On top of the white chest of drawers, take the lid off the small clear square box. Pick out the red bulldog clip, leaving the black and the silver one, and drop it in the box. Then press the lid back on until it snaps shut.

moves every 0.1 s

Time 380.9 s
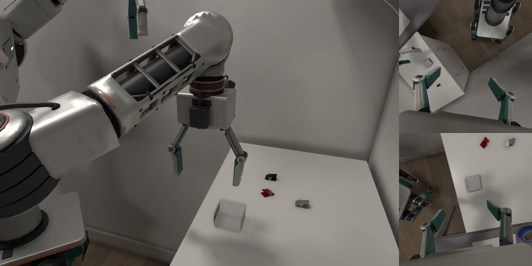C525 R506583379501600501595499468116e448542321 L459525461500598480463518591129e396486524

R519514510 L521540455477502501500
R519514511499500500492 L521538452475500501495
R520515511 L521535448472498501500
R519515511499500500492 L522532446471495502495
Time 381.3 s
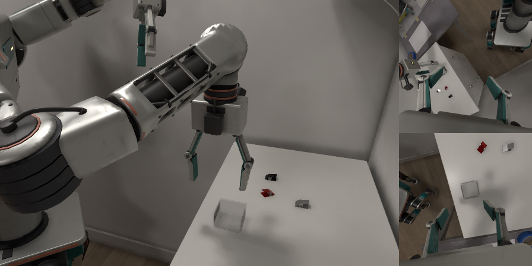C525 R512588382500600500595500467099e452544326 L466538446498589455464541584119e404503526

R517516510 L522528445469493502500
R515516508 L524523446469490503495
R511516506 L526518449468487504500
R509515505 L529514453467484506494
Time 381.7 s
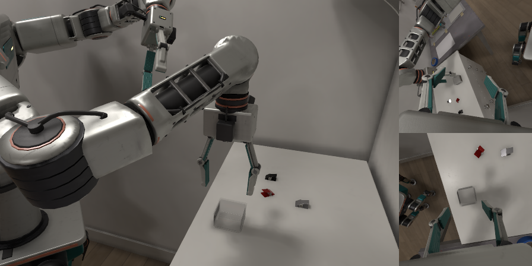C525 R517593385500600500595500467090e456547331 L473546428500570428455564562109e409523526

R506514504 L533511460467481507500
R505512503500500500497 L534508467468480508500
R503509501 L526505479477484506500
Le498519504
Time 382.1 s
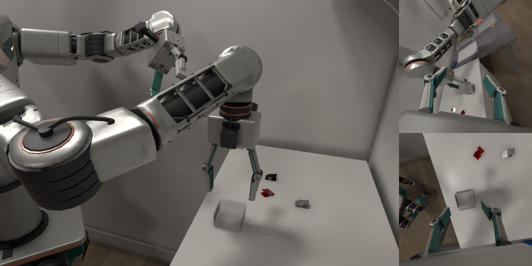C525 R519597386500600500595500467087e456549332 L482549417510545411441575531103e410542524

Le499497508
L502500500498498500500e500485509
R500502501 L507502499496496502495e499488508
R502506501 L520506497487489506500e499509505
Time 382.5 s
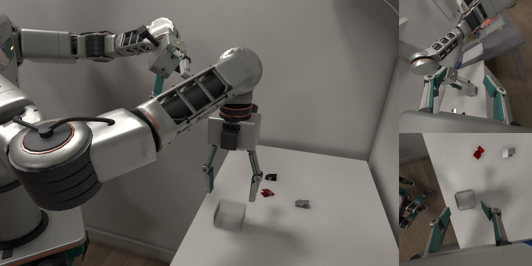C525 R519598386500600500595500467087e456549332 L485550415515538409438576521103e410540526

R502510501 L534511497479481510490e497532502
R502512501 L544516502475474513500e494548501
R501511501 L548522509474471515495e492551500
R500507500 L549527517475469517500e490546503
